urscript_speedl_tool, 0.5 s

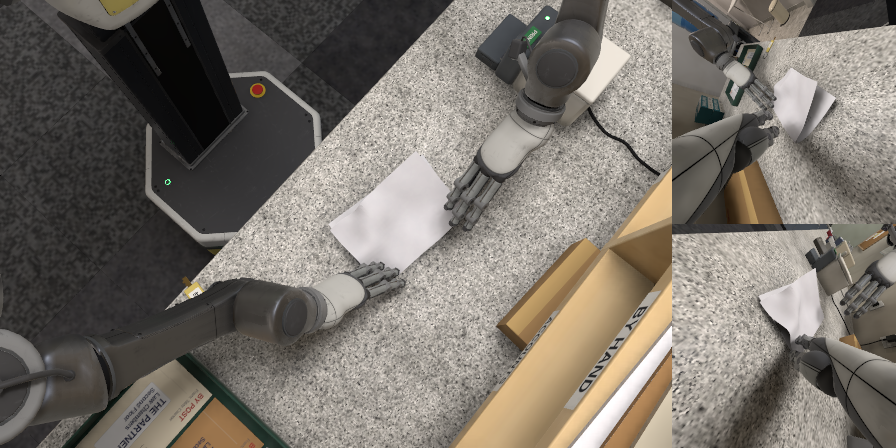R 6 941 60, 11 93 -36, 73 17 66, 40, tips 30 105 101, 29 155 105, 5 166 110, -19 156 105. L 273 855 279, 38 91 -17, 77 -21 61, 39, tips 30 -105 101, 29 -155 104, 4 -166 110, -19 -156 105. Camera 953, -1 97 23, 100 1 0

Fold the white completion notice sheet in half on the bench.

speedl(in_tool([0.000, 0.001, 0.000, 0.00, 0.00, 0.00]), a=5) # right
rq_move(157) # right
set_thumb([0.000, 0.000, 0.000]) # right
set_index([0.000, 0.000, 0.000]) # right
set_middle([0.000, 0.000, 0.000]) # right
set_ring([0.000, 0.000, 0.000]) # right
speedl(in_tool([0.019, 0.034, 0.070, 0.11, 0.00, 0.10]), a=5) # left
rq_move(158) # left
set_thumb([0.000, 0.000, 0.000]) # left
set_index([0.000, 0.000, 0.000]) # left
set_middle([0.000, 0.000, 0.000]) # left
set_ring([0.000, 0.000, 0.000]) # left
